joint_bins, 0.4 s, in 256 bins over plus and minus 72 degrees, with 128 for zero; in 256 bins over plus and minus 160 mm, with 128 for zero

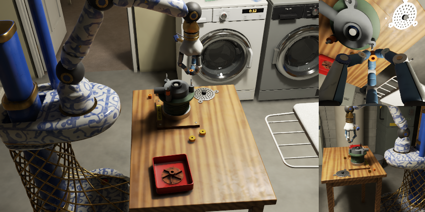R joints 6 24 12 89 -5 67 0, 539 28 1022, 0 0 -100, 99 13 0, 10, tips 0 -11 146, 13 7 147, -11 6 146. Torso joints 508. Base. Camera 410 -1197 1784, -1 80 -61, 100 -3 -4

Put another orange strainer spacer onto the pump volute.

128 129 128 129 128 127 128 0 128 128 128 128 128 128 128 128 128 128 128 128 128
